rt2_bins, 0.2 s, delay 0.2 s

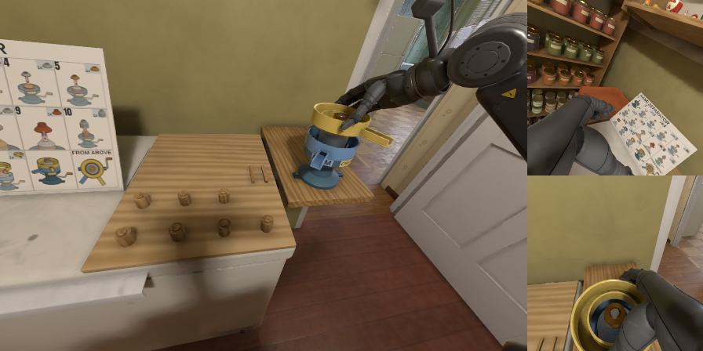R 555 -355 189, 32 52 -79, 85 -53 -1, 96, tips 16 -24 117, 21 119 116, 4 118 118, -13 115 118, -28 110 98. L 257 344 423, 82 -35 -46, -40 -92 -1, 96, tips 15 12 123, 21 -106 124, 4 -106 125, -13 -107 122, -28 -104 102. Base. Head -20 24. Camera 229 -32 330, 70 -31 -64, -33 -94 10

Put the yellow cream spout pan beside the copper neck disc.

0 128 127 119 128 128 128 0 128 128 128 128 128 128 128 128 128 128 128 128 128 128 128 128 128 128 128 128 128 0 128 128 128 128 128 128 128 128 128 128 128 128 128 128 128 128 128 128 128 128
